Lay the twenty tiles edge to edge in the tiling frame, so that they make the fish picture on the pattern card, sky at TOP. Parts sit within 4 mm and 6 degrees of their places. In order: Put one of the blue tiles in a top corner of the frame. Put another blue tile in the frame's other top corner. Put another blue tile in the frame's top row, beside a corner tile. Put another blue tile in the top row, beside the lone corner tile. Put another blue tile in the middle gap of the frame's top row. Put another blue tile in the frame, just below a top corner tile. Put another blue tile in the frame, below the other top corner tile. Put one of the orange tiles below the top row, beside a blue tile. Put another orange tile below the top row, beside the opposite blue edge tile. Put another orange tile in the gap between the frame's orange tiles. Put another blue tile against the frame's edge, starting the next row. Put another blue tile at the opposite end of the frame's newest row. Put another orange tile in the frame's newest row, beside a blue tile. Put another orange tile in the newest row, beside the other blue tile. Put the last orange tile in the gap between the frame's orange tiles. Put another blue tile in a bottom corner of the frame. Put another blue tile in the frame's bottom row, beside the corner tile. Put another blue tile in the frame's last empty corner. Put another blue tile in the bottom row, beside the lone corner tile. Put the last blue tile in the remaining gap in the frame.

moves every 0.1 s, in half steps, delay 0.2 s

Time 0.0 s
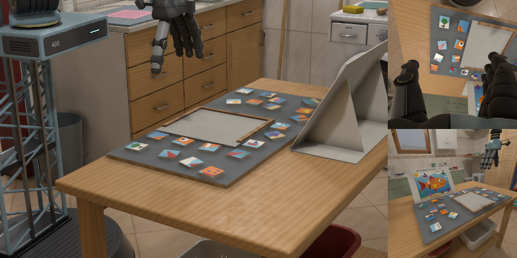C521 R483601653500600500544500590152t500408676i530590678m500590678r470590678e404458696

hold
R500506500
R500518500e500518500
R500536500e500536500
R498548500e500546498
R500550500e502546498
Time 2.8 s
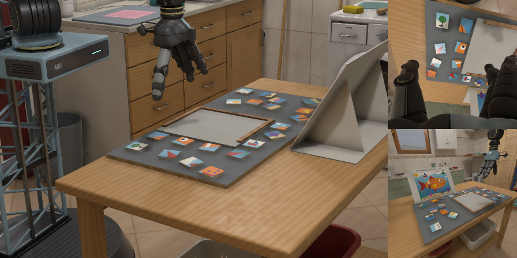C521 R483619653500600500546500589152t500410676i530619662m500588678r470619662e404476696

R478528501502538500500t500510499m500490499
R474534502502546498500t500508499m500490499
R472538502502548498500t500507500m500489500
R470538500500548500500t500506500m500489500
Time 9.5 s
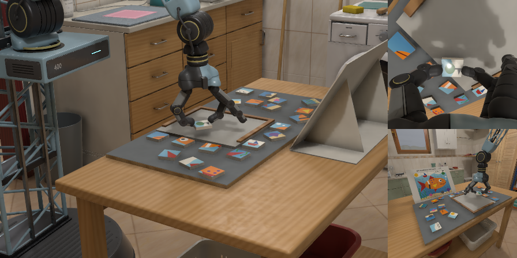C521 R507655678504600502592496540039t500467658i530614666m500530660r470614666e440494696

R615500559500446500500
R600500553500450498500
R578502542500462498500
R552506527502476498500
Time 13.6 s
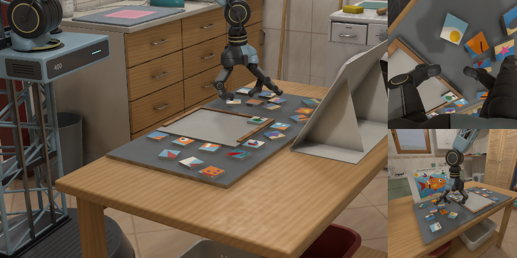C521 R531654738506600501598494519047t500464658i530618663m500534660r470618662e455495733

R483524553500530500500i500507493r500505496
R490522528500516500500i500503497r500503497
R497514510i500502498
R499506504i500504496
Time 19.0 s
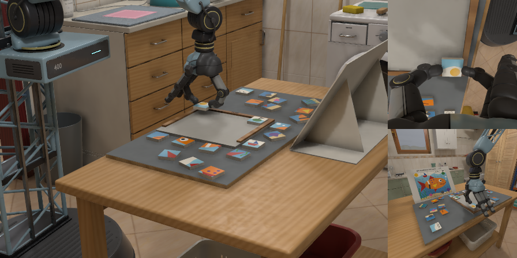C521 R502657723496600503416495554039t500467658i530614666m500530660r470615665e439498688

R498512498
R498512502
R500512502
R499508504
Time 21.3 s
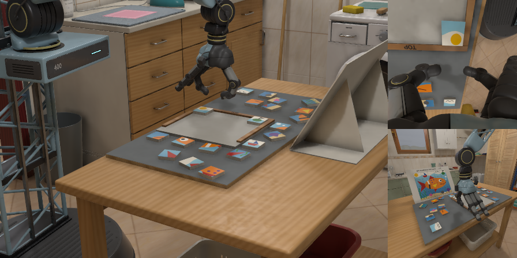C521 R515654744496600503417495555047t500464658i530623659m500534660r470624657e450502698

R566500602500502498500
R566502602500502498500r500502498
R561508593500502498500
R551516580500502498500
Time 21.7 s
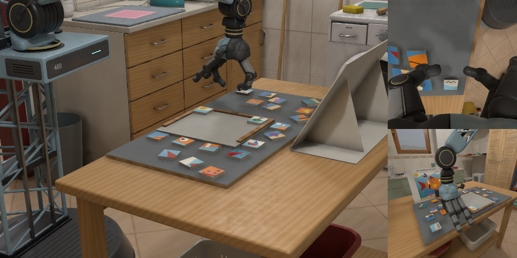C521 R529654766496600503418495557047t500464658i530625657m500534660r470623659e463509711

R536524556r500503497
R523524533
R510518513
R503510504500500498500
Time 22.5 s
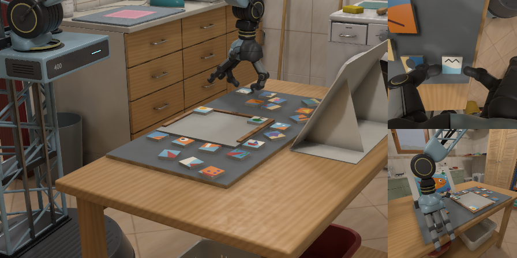C521 R538660780497600502418497558047t500464658i530625657m500534660r470622659e472517721

hold
R500510500
R500520500
R500516500
hold
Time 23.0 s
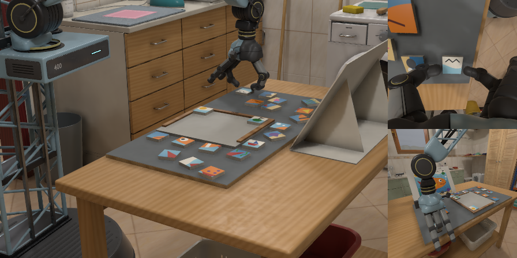C521 R538661780497600502418497558047t500464658i530625657m500534660r470622659e473519721

R498498498
hold
Rt500501500m500499500r500502498
Rt500504500m500496500
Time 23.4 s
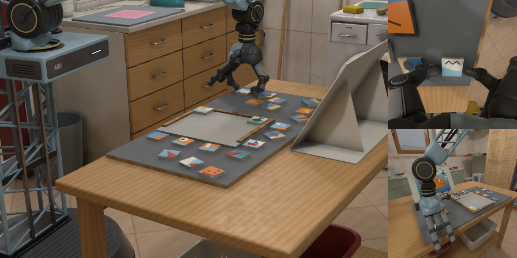C521 R538663780497600502418497558047t500464658i530625657m500534660r470622659e473519721

Rm500495500
Rm500495500r500503497
Rt500504500m500496500
Rt500502499i500499501m500498499r500503497
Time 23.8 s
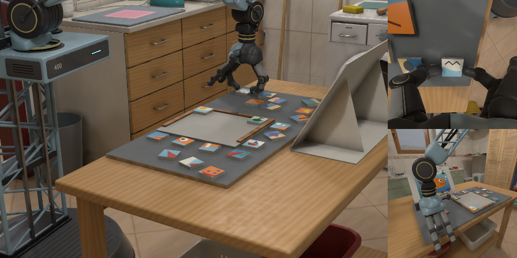C521 R538663780497600502418497558039t500467659i530625657m500530661r470621660e473519721

Ri500495504r500501499
R500494500t500502499i500493506r500499500
R500488500i500492506r500499501
R500478500i500494505m500497499
R500474498
R499468490500510500500
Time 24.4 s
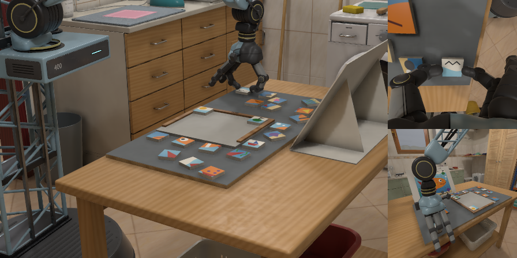C521 R538661780497600502418497558039t500467658i530617663m500530660r470617664e472517721

R497466480500524500500
R497476460500546502500i500498501r500499500
R496492440500568502500
R493500422502588502500
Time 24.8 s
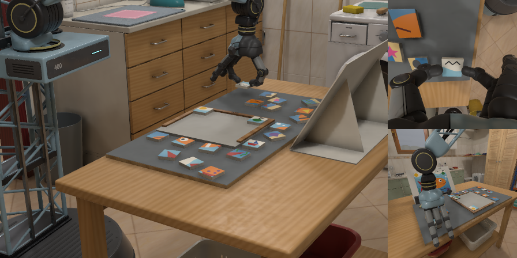C521 R538654777498600502426497568039t500467658i530615665m500530660r470619662e468512720

R493500416502598500500r500496503
R492498412500600500500
R492498412500602500500
R490500413502602500500
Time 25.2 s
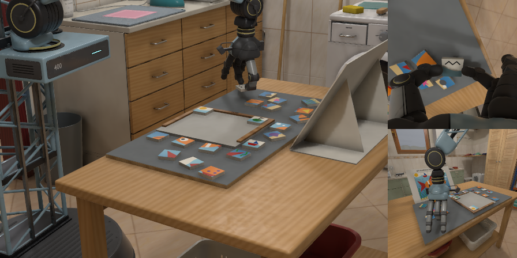C521 R537654760500600505485495599039t500467658i530613666m500530660r470616664e462505719

R492498412502602500500
R492498412500602500500
R492500412500602500500
R492500412500602498500
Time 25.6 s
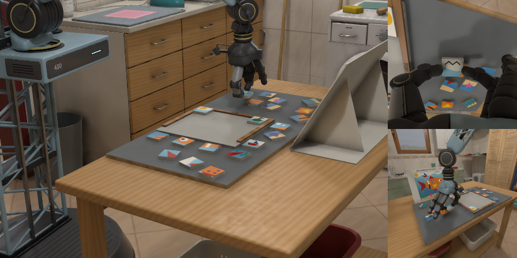C521 R535654739504600505566493575039t500467658i530613666m500530660r470614666e457499720

R492500412500602498500
R492498414498600498500
R492498414498600498500
R493498422498592498500
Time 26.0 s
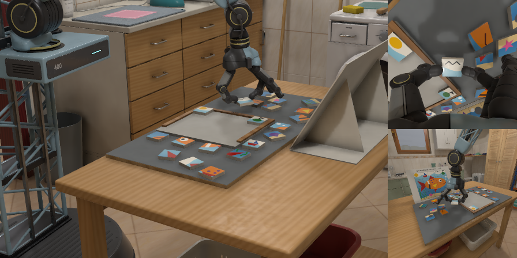C521 R533654720508600501599492508039t500467658i530613666m500530660r470614666e455496723

R493500434498578500500
R496506454498554500500
R498512472498532500500
R498510488498514500500
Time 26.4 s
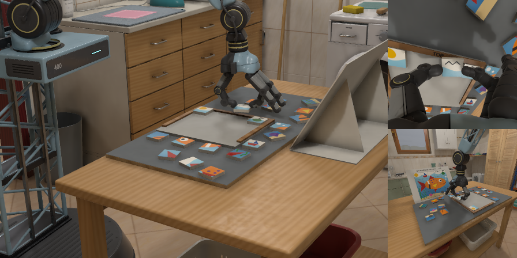C521 R532655706507600497587492451039t500467658i530613666m500530660r470614666e456497727

R499506496
R500504500
hold
hold
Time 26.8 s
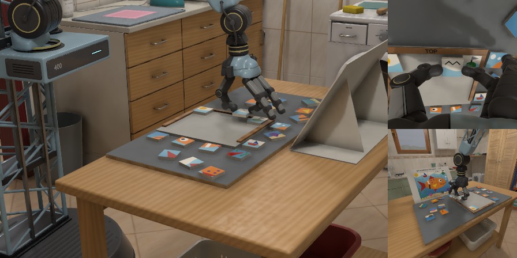C521 R532656704507600495584492446039t500467658i530613666m500530660r470614666e458498728

hold
hold
R498502500500500498500
R496504501502500498500
R498508500
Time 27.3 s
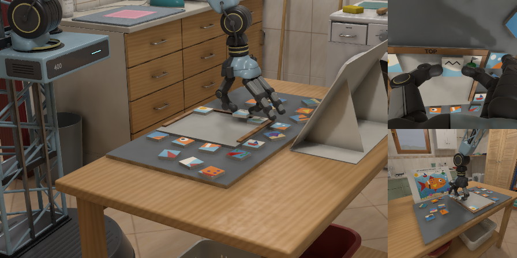C521 R532657704508600495584491446039t500467658i530613666m500530660r470614666e458498728

R500512500
R502512502
R502510500
R504506499
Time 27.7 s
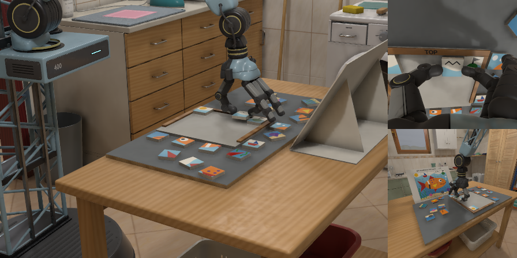C521 R532659704508600496584491446039t500467658i530613666m500530660r470614666e458499727

R506504501
hold
hold
hold
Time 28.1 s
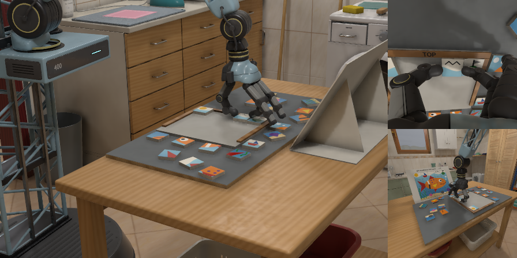C521 R533660704508600496584491446039t500467658i530613666m500530660r470614666e460500727

Rt500501499m500499499
R500498500t500499500m500499500
R500494500m500501500
R500490500t500499500
R498482498t500497500i500504497m500504500r500504497
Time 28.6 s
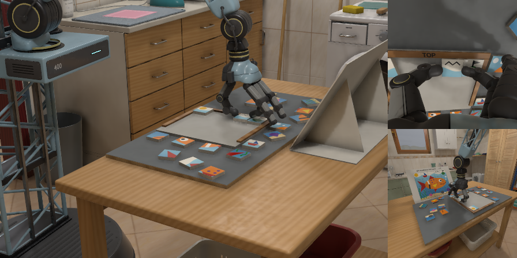C521 R533659704508600496584491446040t500467658i530613666m500530660r470614666e459500727

R499476496500498500500t500497500i500508494m500504500r500507494
R500476488500488500500i500509493r500509493
R500482474500476502500i500507494r500507494
R503490451500458502500i500504496r500505496
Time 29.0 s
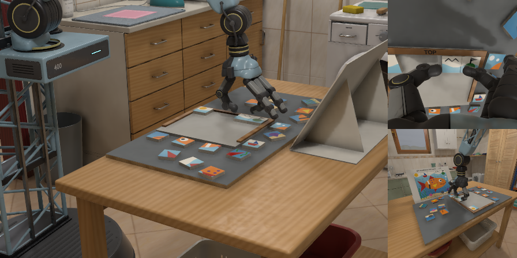C521 R533655703508600496587491451046t500464658i530621660m500534660r470621660e457497726

R505496435500440500500i500503498
R506500425502432500500
R503502421502430502500
R505502419500428500500
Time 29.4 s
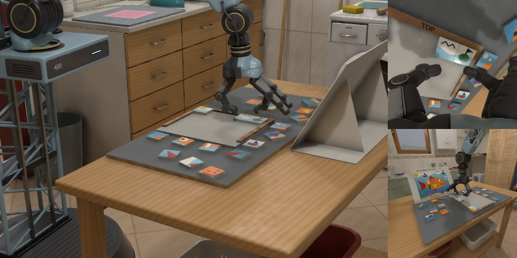C521 R534654688508600500599492494047t500464658i530625656m500534660r470625657e454499711

R507500416500426500500
R507500414502422500500
R506504412502420500500
R504512413500422500500
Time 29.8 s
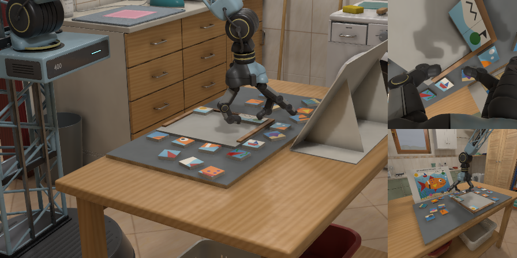C521 R535654673507600503590492543047t500464658i530625657m500534660r470624657e449505691

R505520421500430500500
R504526443500448500500
R504526467500470500500
R502516488498488498500
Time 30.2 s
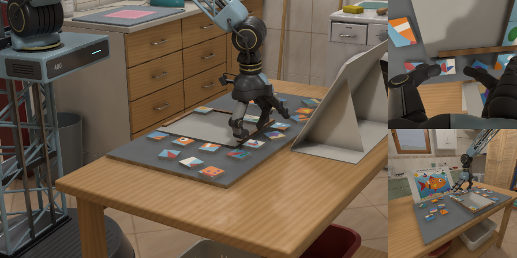C521 R536658656504600506558493581047t500464658i530625657m500534660r470624657e446516674

R502508498
R498502500500500500500
hold
R500500500
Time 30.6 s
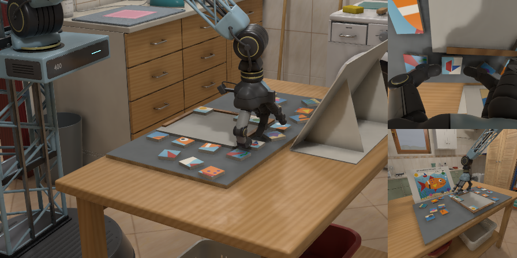C521 R536660655504600506553493585047t500464658i530625657m500534660r470624657e447518672

hold
hold
hold
R500510500
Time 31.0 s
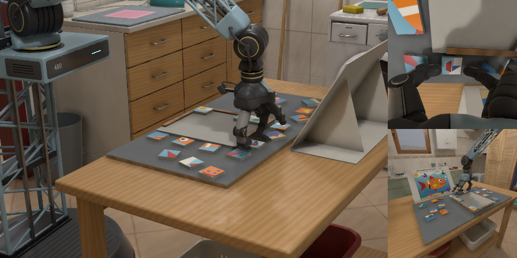C521 R536660655504600506553493585047t500464658i530625657m500534660r470624657e447518672

R502518502
R502516502
hold
hold
hold
